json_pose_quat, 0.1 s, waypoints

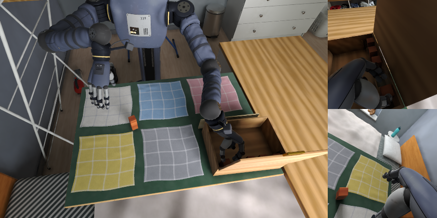R 580 -38 230, 0 0 -100, 100 0 0, 96, tips 15 -12 123, 21 106 124, 4 106 125, -13 107 122, -28 104 102. L 746 448 103, 58 -1 -81, 19 -97 14, 34, tips 15 -22 124, 24 -71 125, 6 -72 126, -10 -40 64, -21 -39 59. Base. Camera 1029 219 799, -57 -5 -82, -10 100 0
{"right": {"position": [0.580, -0.038, 0.230], "rotation": [0.001, 0.707, 0.707, 0.000], "gripper": 0.096, "thumb": [0.015, -0.012, 0.123], "index": [0.021, 0.106, 0.124], "middle": [0.004, 0.106, 0.125], "ring": [-0.013, 0.107, 0.122], "little": [-0.028, 0.104, 0.102]}, "left": {"position": [0.746, 0.448, 0.103], "rotation": [0.040, 0.945, 0.113, 0.303], "gripper": 0.034, "thumb": [0.015, -0.022, 0.124], "index": [0.024, -0.071, 0.125], "middle": [0.006, -0.072, 0.126], "ring": [-0.010, -0.040, 0.064], "little": [-0.021, -0.039, 0.059]}, "base": [0.000, 0.000, 0.000]}

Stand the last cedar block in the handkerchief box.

{"left": {"position": [0.741, 0.448, 0.118], "rotation": [0.039, 0.945, 0.119, 0.304], "gripper": 0.042, "thumb": [0.015, -0.018, 0.124], "index": [0.024, -0.075, 0.125], "middle": [0.006, -0.076, 0.125], "ring": [-0.010, -0.040, 0.066]}, "base": [0.001, 0.000, -0.001]}
